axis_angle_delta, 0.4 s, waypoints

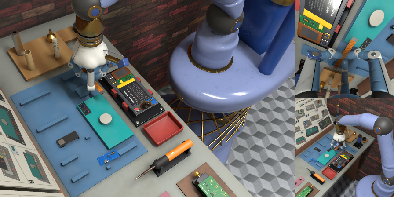R 499 -52 48, 3 0 -100, 100 0 3, 12, tips 0 -14 132, 12 7 132, -12 7 132. Camera 760 442 707, -43 -44 -79, -79 60 10

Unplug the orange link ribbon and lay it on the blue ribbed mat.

position: 5.6 -4.0 -2.4; rotation: -0.32 0.61 -0.73 0.8; gripper: 0.9; thumb: 0.0 0.1 0.0; index: -0.1 -0.1 -0.1; middle: 0.1 -0.1 -0.1
